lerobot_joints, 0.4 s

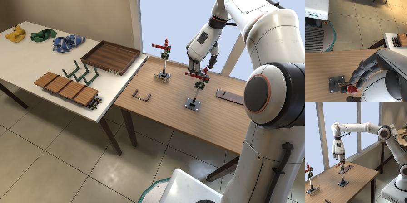R joints -26 28 65 -27 114 -156, 589 259 290, 35 -24 -91, -74 52 -42, 29, tips 21 41 177, 33 92 178, 8 92 178, -14 57 94, -30 55 84. Torso joints 480. Base. Camera 5 196 738, 52 31 -80, 52 -85 0
{"j1.pos": -26.0, "j2.pos": 27.7, "j3.pos": 65.1, "j4.pos": -26.8, "j5.pos": 113.5, "j6.pos": -156.4, "grip.pos": 22, "thumb_x.pos": 21.1, "thumb_y.pos": 41.0, "thumb_z.pos": 176.9, "index_x.pos": 33.5, "index_y.pos": 91.8, "index_z.pos": 178.0, "middle_x.pos": 8.5, "middle_y.pos": 91.7, "middle_z.pos": 178.1, "ring_x.pos": -13.7, "ring_y.pos": 56.9, "ring_z.pos": 94.0, "little_x.pos": -30.0, "little_y.pos": 55.3, "little_z.pos": 84.3, "t1.pos": 479.9, "forward.pos": 0.0, "left.pos": 0.0, "turn_left.pos": 0.0}

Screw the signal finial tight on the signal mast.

{"j1.pos": -25.8, "j2.pos": 27.9, "j3.pos": 64.9, "j4.pos": -26.0, "j5.pos": 112.6, "j6.pos": -151.9, "grip.pos": 9, "thumb_x.pos": 21.2, "thumb_y.pos": 50.3, "thumb_z.pos": 177.0, "index_x.pos": 33.5, "index_y.pos": 84.1, "index_z.pos": 178.1, "middle_x.pos": 8.5, "middle_y.pos": 82.4, "middle_z.pos": 178.3, "ring_x.pos": -13.7, "ring_y.pos": 56.8, "ring_z.pos": 93.9, "little_x.pos": -30.4, "little_y.pos": 55.5, "little_z.pos": 84.1, "t1.pos": 479.9, "forward.pos": -0.1, "left.pos": 0.2, "turn_left.pos": 0.0}
